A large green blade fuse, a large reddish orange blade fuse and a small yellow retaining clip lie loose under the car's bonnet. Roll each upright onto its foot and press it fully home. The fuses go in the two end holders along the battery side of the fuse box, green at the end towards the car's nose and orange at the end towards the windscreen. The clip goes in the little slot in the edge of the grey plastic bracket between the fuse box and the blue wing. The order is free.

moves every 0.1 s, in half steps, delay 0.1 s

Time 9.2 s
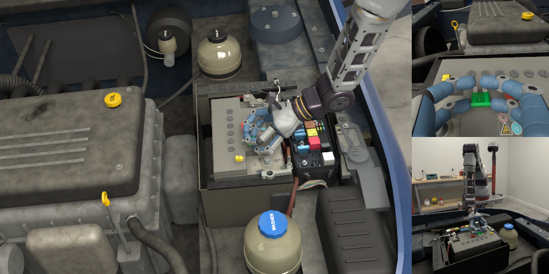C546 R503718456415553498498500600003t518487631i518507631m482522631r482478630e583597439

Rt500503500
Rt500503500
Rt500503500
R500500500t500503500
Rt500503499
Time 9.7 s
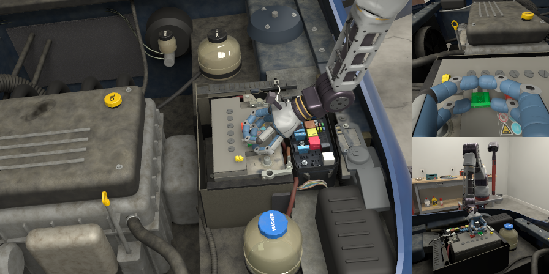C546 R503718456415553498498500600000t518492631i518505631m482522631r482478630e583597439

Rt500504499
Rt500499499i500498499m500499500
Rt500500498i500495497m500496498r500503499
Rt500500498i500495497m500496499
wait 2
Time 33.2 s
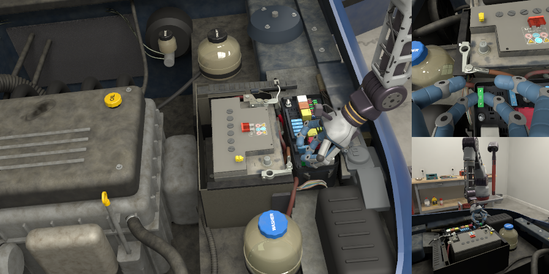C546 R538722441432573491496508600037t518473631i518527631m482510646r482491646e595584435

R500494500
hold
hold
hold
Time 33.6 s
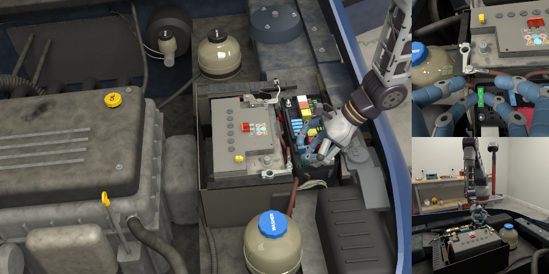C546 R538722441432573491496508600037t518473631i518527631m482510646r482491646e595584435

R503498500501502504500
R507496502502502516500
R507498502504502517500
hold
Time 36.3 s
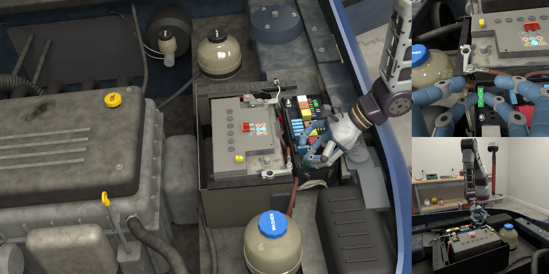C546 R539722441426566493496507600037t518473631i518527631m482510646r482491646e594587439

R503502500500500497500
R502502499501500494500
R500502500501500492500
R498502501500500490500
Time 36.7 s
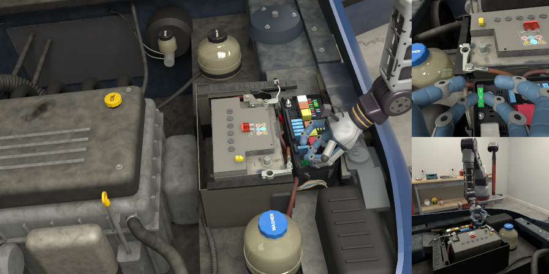C546 R539722441427568493496507600037t518473631i518527631m482510646r482491646e594586438

R496502501498500491500
R493502501498500491500
R492502499498498491500
hold
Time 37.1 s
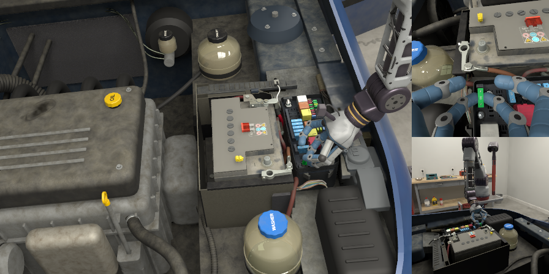C546 R539722441431572492497508600037t518473631i518527631m482510646r482491646e595585436

R498502501498500501500
hold
hold
hold
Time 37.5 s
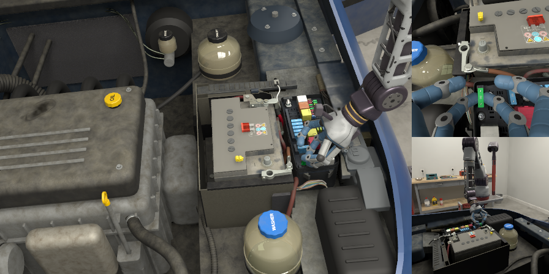C546 R538723441432573491497509600037t518473631i518527631m482510646r482491646e595584436

R500496500
R500492500
hold
hold
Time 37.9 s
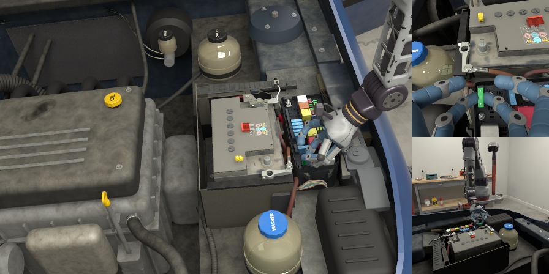C546 R538722441432573491496509600038t518473631i518527631m482510646r482491646e595584435

hold
R497498500502500506500
R497498500504502515500
R498498501502502516500
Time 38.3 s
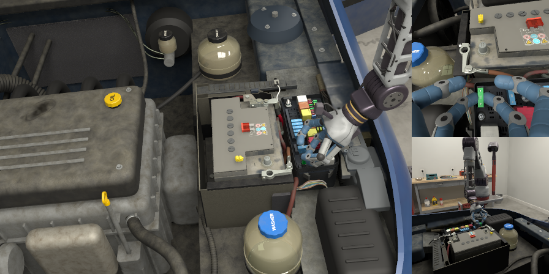C546 R538721441431572492496508600038t518473631i518527631m482510646r482491646e595584435

R500500503
R500502500501500504500
R499504498
R500504500
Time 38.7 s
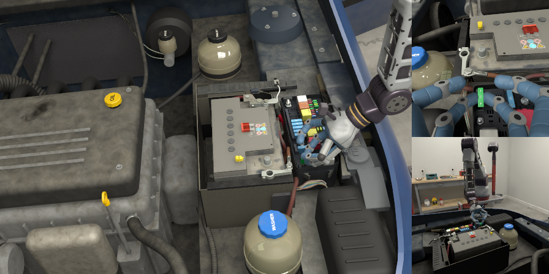C546 R538721441426567493497507600038t518473631i518527631m482510646r482491646e594586438

hold
R500502500
hold
R500504500
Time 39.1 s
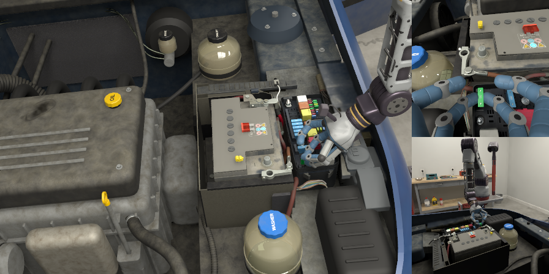C546 R538722441426566493497506600038t518473631i518527631m482510646r482491646e594587438

hold
R498504501
R500500500
hold
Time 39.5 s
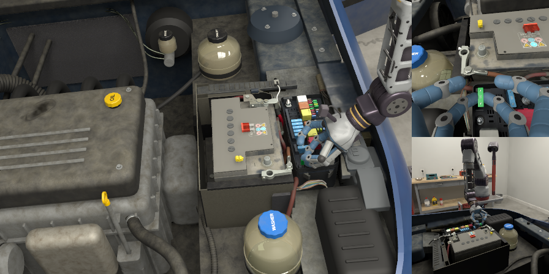C546 R538722441426566493497506600038t518473631i518527631m482510646r482491646e593587438

hold
hold
hold
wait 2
R500500500499500498500
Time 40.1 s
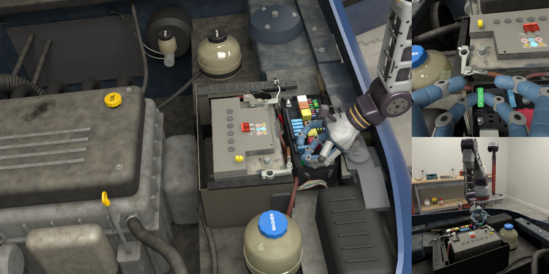C546 R538722441426566493497506600038t518473631i518527631m482509646r482491646e593587438

hold
R499502498
R499502496
R501502494
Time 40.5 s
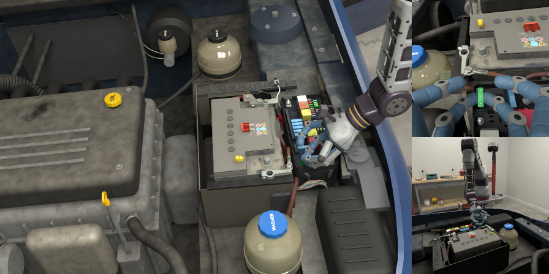C546 R537722441426567493497507600038t518473631i518527631m482509646r482491646e593587438

hold
R502500499
R503500500
R504502502
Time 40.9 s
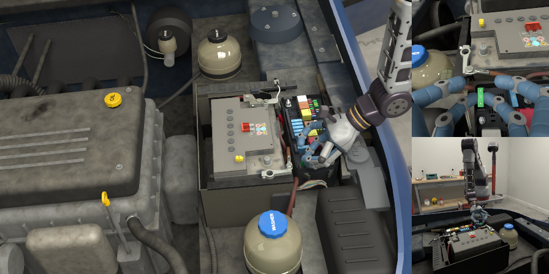C546 R538722441426567493497507600038t518473631i518527631m482509646r482491646e593587438

R505502503502498499500
R504500502500498497500
R502500499499500496500
R500502500499500493500
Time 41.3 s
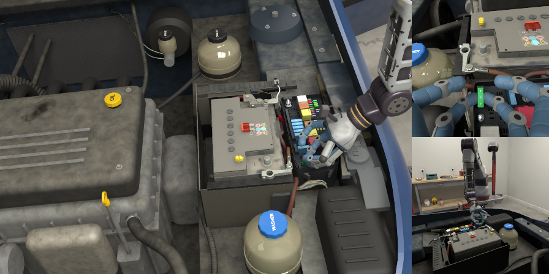C546 R539722441427568492496507600038t518473631i518527631m482509646r482491646e594587438

R498502501501500492500
R496502501500500490500
R493502498498500491500
R492502499498500491500
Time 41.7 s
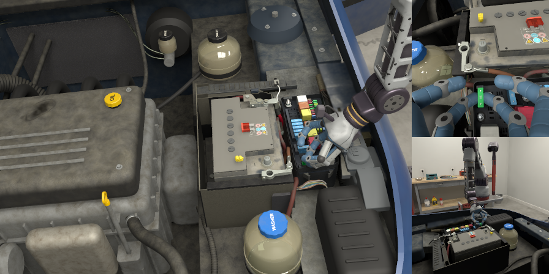C546 R538723441431572492497507600038t518473631i518527631m482509646r482491646e594585436

hold
R497500502499500498500
R498502501500500503500
R500502500500500503500
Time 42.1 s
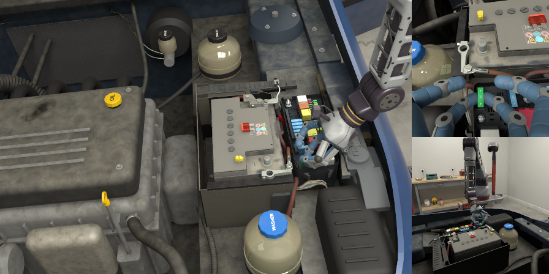C546 R537723441433574492497508600038t518473631i518527631m482509646r482491646e594585435

hold
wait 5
R500502500
hold
hold
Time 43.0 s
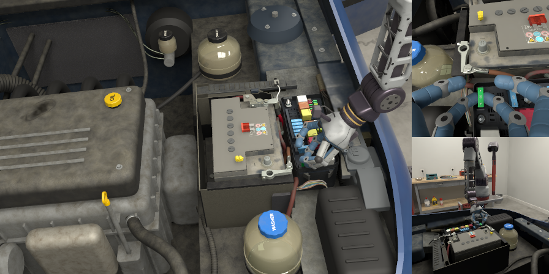C546 R537723441433573492497508600038t518473631i518527631m482509646r482491646e594585435

R500502500
hold
R500500500
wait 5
R500500503
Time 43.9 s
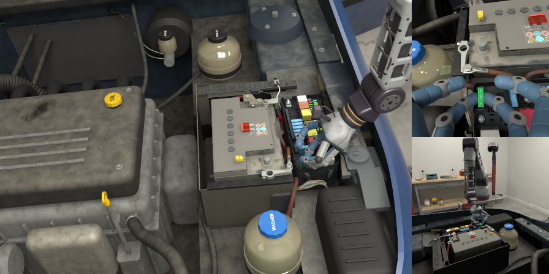C546 R537724441433573492497508600038t518473631i518527631m482509646r482491646e594585435

hold
R500500503
hold
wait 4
R501502502497500500500
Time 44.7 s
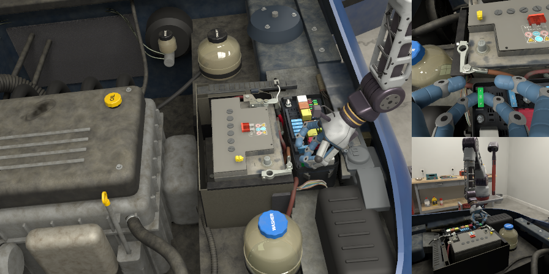C546 R537724441433573492497508600037t518473631i518527631m482509646r482491646e594585436

hold
R501504502
hold
hold
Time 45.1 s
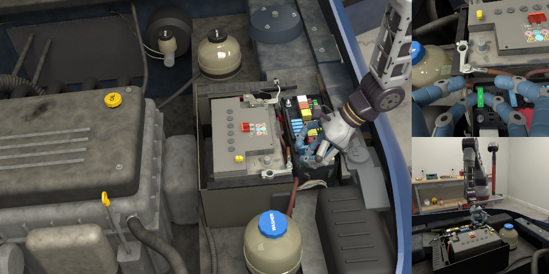C546 R537724442433573491497510599037t518473631i518527631m482509646r482491646e594586436

R500502500
hold
hold
hold
R500500500
R500498500
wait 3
Rm500511499r500489500
Rm500509498r500490498
Rm500509498
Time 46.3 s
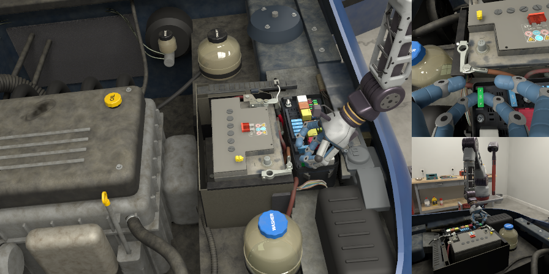C546 R537724442433573491497510599037t518473631i518527631m482510646r482490646e594585436

Rm500512500r500493500
Rm500506502r500499502
Rm500503502r500502502
Rm500499502
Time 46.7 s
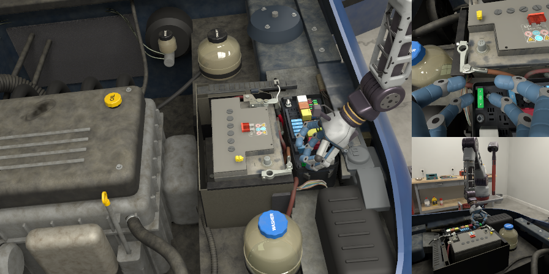C546 R537723442433573491497510599038t518473631i518527631m482522645r482481645e594585436

hold
hold
R502488499506500501500
R502478499510498503500
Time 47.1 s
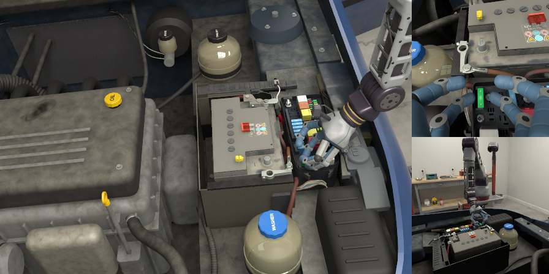C546 R537723442433573491497510599037t518474631i518527631m482521647r482484646e594585436

R500474497512498503500
R499480498511500501500
R499486498508500501500
hold
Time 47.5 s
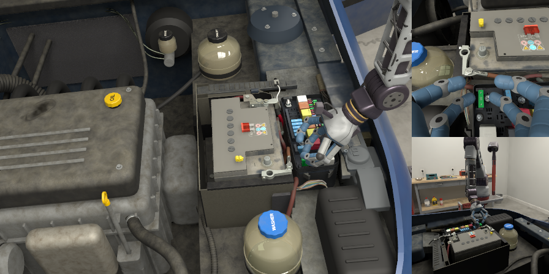C546 R537719441432573496496502600037t518473631i518527631m482521647r482484646e596581432

hold
Rm500490500r500510499
Rm500480492r500520491
Rm500480492r500520491
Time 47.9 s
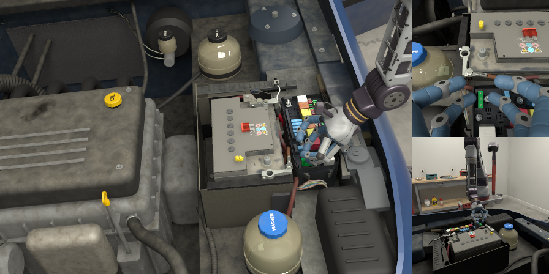C546 R537718441432573497496500600037t518473631i518527631m482517647r482487646e597581431

Rm500481491r500514492
Rm500486493r500509494
hold
hold
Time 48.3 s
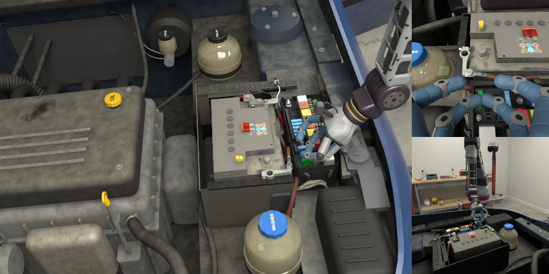C546 R537718441432573497496500600037t518473631i518527631m482507642r482496641e597581431

hold
Rr500510495
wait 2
R499502498
R498506497
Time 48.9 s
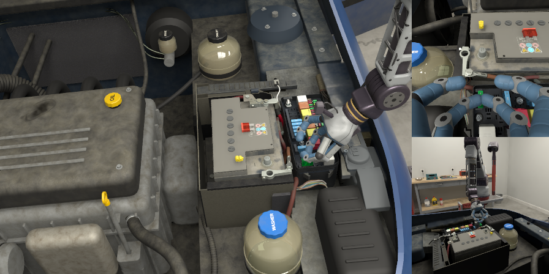C546 R537718441432573497496500600038t518473631i518527631m482507642r482496641e597581431

R498508497
R499508498
hold
R499504498
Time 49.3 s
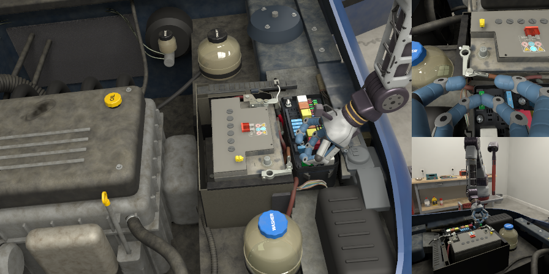C546 R537720441432573497496500600037t518473631i518527631m482507642r482496641e595582431

R500504497
R500504497
R502504496
hold
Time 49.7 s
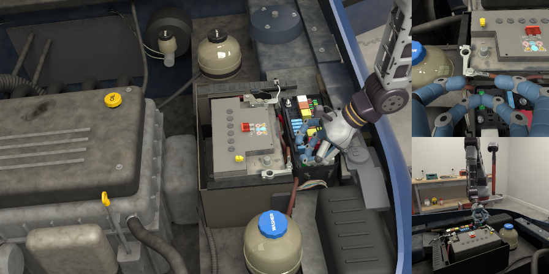C546 R537720440431573497496500600037t518473631i518527631m482507642r482496641e595582432

R500504497
hold
hold
hold
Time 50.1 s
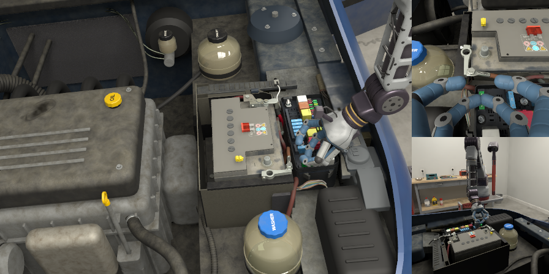C546 R537720440431573497496500600037t518473631i518527631m482506642r482496641e594582431

R500506500
R500514500500500497500
R500520500
R500524497m500485493
R500524497m500483491
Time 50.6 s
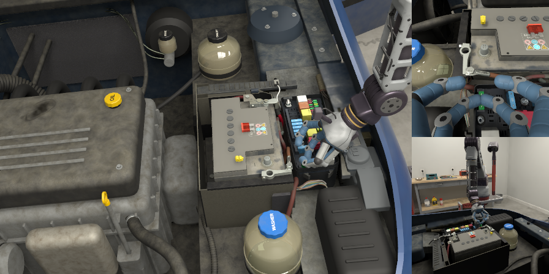C546 R537722440432573497496500600037t518473631i518527631m482506641r482495641e593583432

R500528497m500483491
R500530497r500514494
R500526497
R500526497r500515494
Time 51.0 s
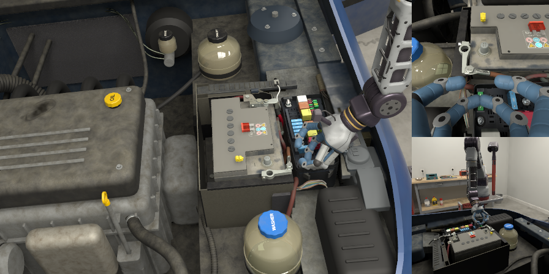C546 R536723440432573498496499600037t518473631i518527631m482505640r482494640e592585433

R500530497
R500532497
R500532497
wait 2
R499510498500500503500t500501499m500492497r500507498
R494486502504500505500t500501500m500501500r500499500
R479460512514500504500t500496504i500502500m500503498r500497498
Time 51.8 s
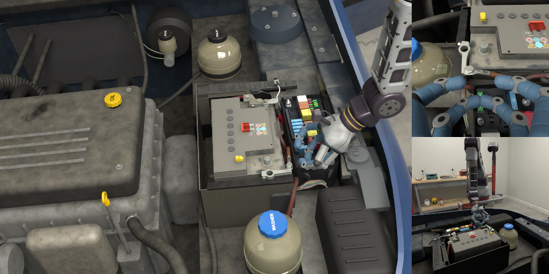C546 R536723440432573498496499600037t518473630i518527631m482505639r482495639e592585432

R465442520523498497500t500490510i500505500m500508494r500492494
R452448530527498489500t500490508i500504500m500510493r500490493
R443464538526500482500t500494503i500502499m500512494r500489494
R437478543524502476500i500499499m500512496r500489496
